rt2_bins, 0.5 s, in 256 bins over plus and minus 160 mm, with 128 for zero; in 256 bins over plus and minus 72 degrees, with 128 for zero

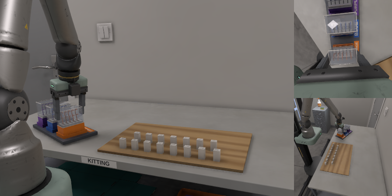R 418 145 90, 7 17 -98, 91 -41 0, 77. Base. Camera -342 -499 359, 88 41 -23, 41 -91 -5

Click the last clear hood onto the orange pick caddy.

0 129 128 126 128 128 128 86 128 128 128
